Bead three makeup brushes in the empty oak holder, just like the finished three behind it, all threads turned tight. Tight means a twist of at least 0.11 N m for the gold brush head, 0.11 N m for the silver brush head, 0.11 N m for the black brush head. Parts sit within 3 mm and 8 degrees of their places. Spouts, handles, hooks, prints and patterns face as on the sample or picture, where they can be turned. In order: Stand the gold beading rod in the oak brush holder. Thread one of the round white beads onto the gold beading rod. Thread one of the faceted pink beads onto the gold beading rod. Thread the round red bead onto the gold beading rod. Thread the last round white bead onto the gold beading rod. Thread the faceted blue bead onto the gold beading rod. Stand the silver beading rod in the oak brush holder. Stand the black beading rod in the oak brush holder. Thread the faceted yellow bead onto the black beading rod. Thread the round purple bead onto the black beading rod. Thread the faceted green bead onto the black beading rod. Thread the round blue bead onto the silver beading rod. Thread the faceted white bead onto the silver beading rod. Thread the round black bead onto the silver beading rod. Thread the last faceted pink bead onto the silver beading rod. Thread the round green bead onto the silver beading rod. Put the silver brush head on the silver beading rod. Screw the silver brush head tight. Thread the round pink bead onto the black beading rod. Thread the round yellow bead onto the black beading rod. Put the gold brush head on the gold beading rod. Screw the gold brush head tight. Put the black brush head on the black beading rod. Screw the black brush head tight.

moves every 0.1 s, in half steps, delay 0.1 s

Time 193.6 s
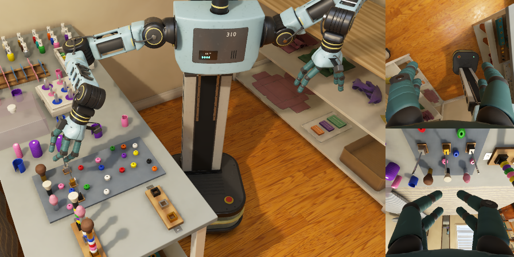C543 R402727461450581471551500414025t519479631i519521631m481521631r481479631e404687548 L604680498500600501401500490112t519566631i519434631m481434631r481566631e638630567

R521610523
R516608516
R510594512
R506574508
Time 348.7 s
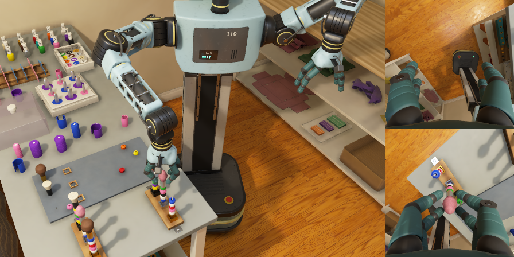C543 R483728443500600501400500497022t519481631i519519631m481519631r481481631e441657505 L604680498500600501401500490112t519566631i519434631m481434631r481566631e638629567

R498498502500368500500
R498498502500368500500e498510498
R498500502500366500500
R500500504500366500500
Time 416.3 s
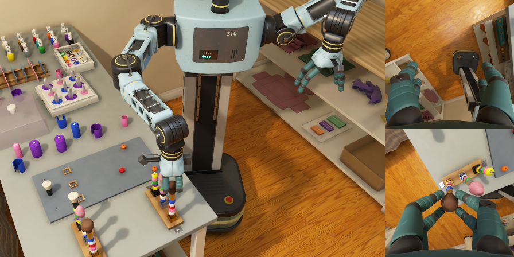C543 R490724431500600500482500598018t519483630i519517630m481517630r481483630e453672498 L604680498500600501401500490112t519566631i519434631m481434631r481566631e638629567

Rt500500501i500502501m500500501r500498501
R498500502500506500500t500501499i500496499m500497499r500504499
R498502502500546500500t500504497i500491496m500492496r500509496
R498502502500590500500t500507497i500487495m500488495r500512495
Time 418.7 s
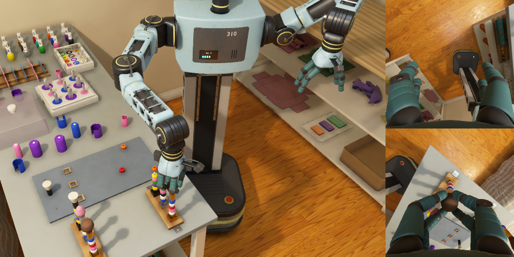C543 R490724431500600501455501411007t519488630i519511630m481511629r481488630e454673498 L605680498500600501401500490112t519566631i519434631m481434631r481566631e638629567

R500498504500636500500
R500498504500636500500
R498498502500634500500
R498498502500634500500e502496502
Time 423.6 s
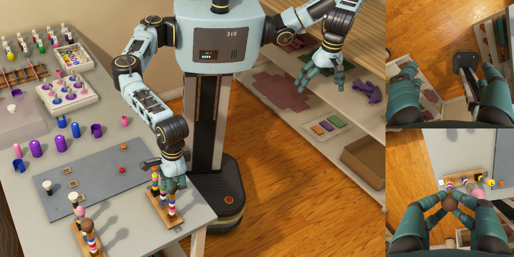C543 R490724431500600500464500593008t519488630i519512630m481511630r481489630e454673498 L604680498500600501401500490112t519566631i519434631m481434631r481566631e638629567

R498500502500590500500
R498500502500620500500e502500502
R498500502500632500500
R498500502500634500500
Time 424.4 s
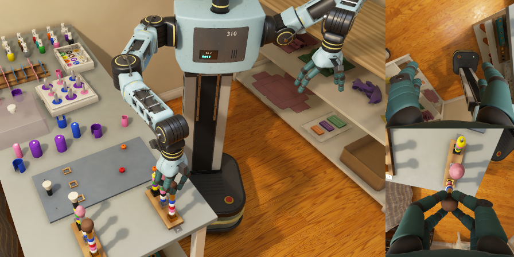C543 R490724431500600500579500562007t519488630i519511630m481511630r481489630e453672498 L605680498500600501401500490112t519566631i519434631m481434631r481566631e638629567

R498500504500634500500e504498500 Le498498496
R498500504500634500500
R500500502500634500500
R500500502500634500500
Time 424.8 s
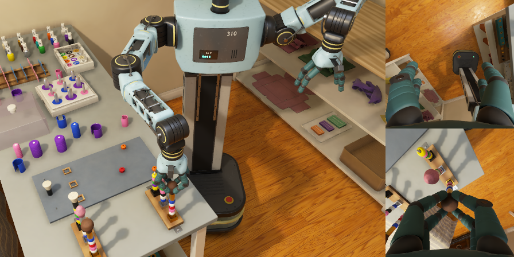C543 R490724431500600500599500483007t519488630i519511630m481511630r481489630e453672498 L605680498500600501401500490112t519566631i519434631m481434631r481566631e638629567

R498500502500634500500e506498500
R498500502500634500500
R498500502500634500500
R498500502500634500500
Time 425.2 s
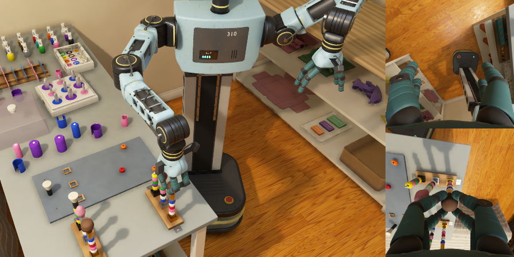C543 R490724431499600500554501416006t519488630i519511630m481511630r481489630e454672498 L605680498500600501401500490112t519566631i519434631m481434631r481566631e638629567

R498500504500634500500
R498500504498634500500e500496500
R500500504498634500500
R498500502500636500500
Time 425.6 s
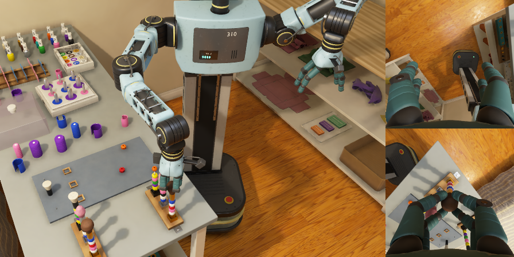C543 R490724431500600501474501403006t519488630i519511630m481511630r481489630e454672498 L605680498500600501401500490112t519566631i519434631m481434631r481566631e638630567

R498500502500636500500
R498500502500634500500
R500500504500634500500e500498502
R500500504500634500500
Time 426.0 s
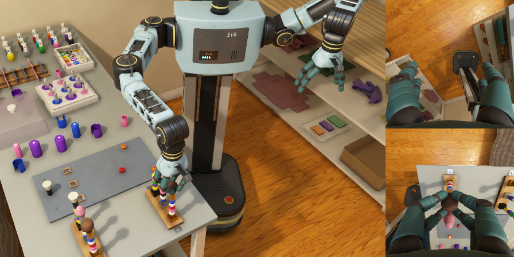C543 R490724430500600501411500455006t519488630i519511630m481511630r481489630e454672498 L605680498500600501401500490112t519566631i519434631m481434631r481566631e638630567

R498498502500634500500
R498500502500634500500
R498500502500626500500t499503499i501493498m501494498r501508497
R500498504500588500500t500501500i500498499m500498499r500503499
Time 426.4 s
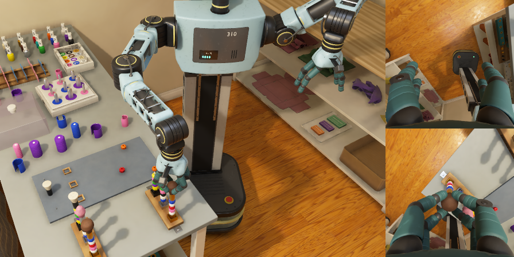C543 R490724431501600501407500536006t519488630i519511630m481511630r481489630e454672498 L605680498500600501401500490112t519566631i519434631m481434631r481566631e638629567

Rt500499500i500501500m500501500r500499500
Rt500497500i500503500m500503500r500497500
R498500502500502500500t500495500i500505500m500505500r500495500
Rt500492500i500508500m500508500r500491500
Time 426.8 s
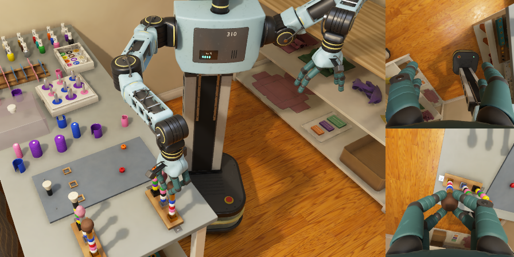C543 R490724431501600501427500568010t519487630i519513630m481513630r481487630e453673498 L604680498500600501401500490112t519566631i519434631m481434631r481566631e638629567

Rt500493501i500509501m500508501r500491501
Ri500505501m500505501r500495501
hold
hold
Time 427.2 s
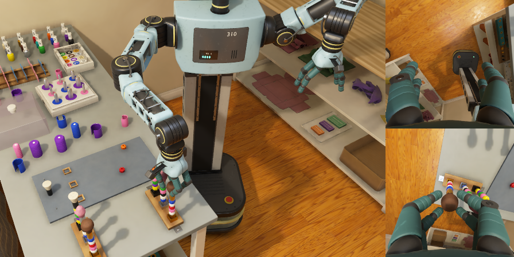C543 R490724431501600501427500569027t519479631i519521631m481521631r481478631e454673498 L605680498500600501401500490112t519566631i519434631m481434631r481566631e638629567

R500498502498454500500e504494498
R500498502498408500500
R498498504500376500500
R498500504500368500500
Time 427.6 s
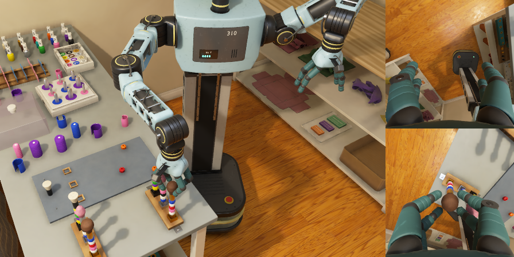C543 R490724430500600500408500540027t519478631i519522631m481521631r481478631e454672498 L605680498500600501401500490112t519566631i519434631m481434631r481566631e639629567

R498500502500366500500e506498498 Le496500496
R500500502500366500500
R500498502500366500500
R500498504500366500500
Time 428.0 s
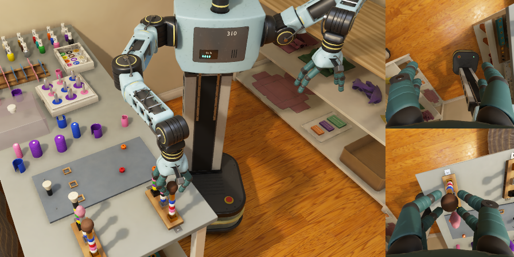C543 R490725430500600501409500460027t519478631i519522631m481521631r481478631e454672498 L604680498500600501401500490112t519566631i519434631m481434631r481566631e638629567

R498498504500366500500
R498498504500366500500e502496500 Le498500498
R498500502500366500500
R498498502500366500500
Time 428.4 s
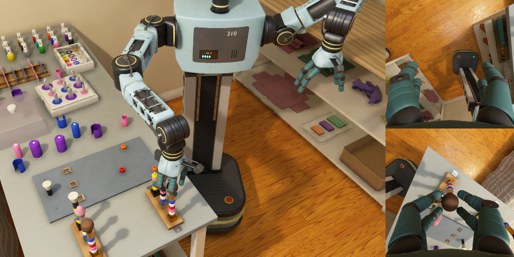C543 R490724431499600500469500405027t519478631i519522631m481521631r481478631e454672498 L605680498500600501401500490112t519566631i519434631m481434631r481566631e638629567

R498498502500366500500
R498500502500366500500
R498500502500366500500e504498500 Le498498496
R500500504500366500500
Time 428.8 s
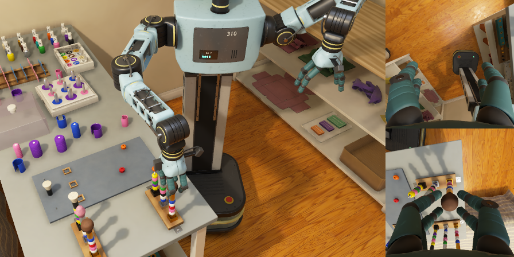C543 R490724430499600500549500413027t519478631i519522631m481521631r481478631e454673498 L605680498500600501401500490112t519566631i519434631m481434631r481566631e638629567

R500498504500366500500
R500498504500366500500
R500498502500366500500e506498498
R500498502500366500500
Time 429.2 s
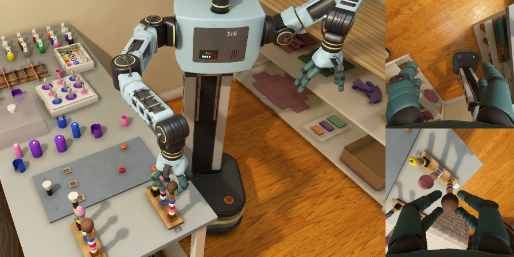C543 R490724431500600499598500478027t519478631i519522631m481521631r481478631e453673498 L605680498500600501401500490112t519566631i519434631m481434631r481566631e638629567

R498498502500366500500
R498500504500366500500
R498500504500366500500
R500500504500366500500e508498498
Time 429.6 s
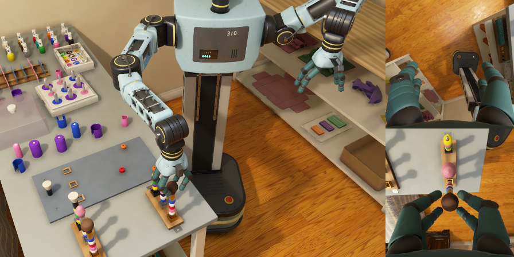C543 R490724431500600500582500558027t519478631i519522631m481521631r481478631e453672498 L605680498500600501401500490112t519566631i519434631m481434631r481566631e638629567

R500498502500366500500
R500498502500366500500t500505500i500494500m500494500r500506500
R498498502498366500500t500503500i500498499m500498499r500503499
R498500502498374500500t500504499i500493498m500493498r500508498e504498498
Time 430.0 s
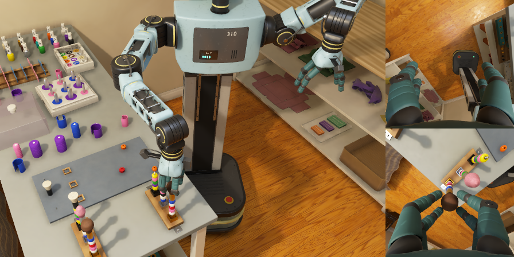C543 R490724431501600500512500599022t519481631i519519631m481519631r481481631e453672498 L605680498500600501400500490112t519566631i519434631m481434631r481566631e638629567

R498500502498414500500t500505500i500495500m500495500r500505500
R498498504500458500500i500497501m500497501
Ri500497501m500498501r500503501
R500500502500506500500t499500500i500501500m500501500r500500501
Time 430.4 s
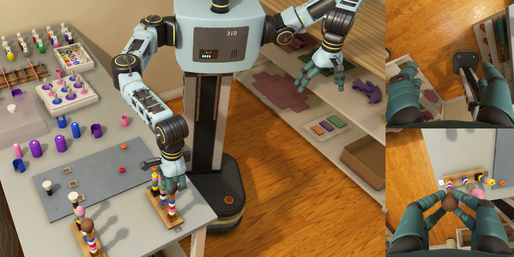C543 R490724431501600500465500593014t519485631i519515631m481515631r481486631e453672498 L605680498500600501401500490112t519566631i519434631m481434631r481566631e638629567

R500500502500546500500t500502499i500495498m500495498r500505498
R500500502500590500500t500506498i500490496m500490496r500509496
R498500502500620500500t500508497i500488495m500487495r500512495
R498500502500632500500m500490496e502498500 Le496498496
